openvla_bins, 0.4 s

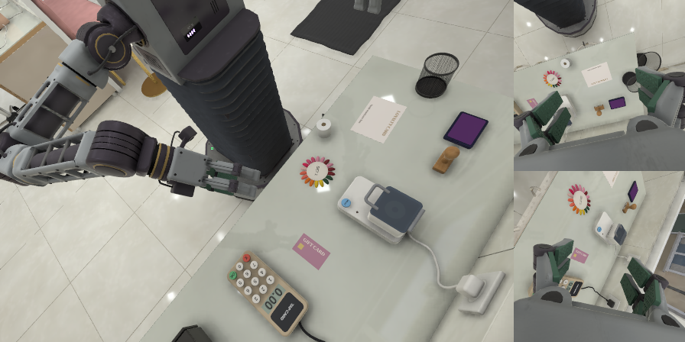R -32 26 524, 85 26 45, 48 -5 -87, 90. L 258 -367 522, 26 42 87, 63 -76 18, 112. Camera 718, -26 -42 -87

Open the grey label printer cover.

153 122 136 151 139 138 205 134 118 130 128 128 128 255
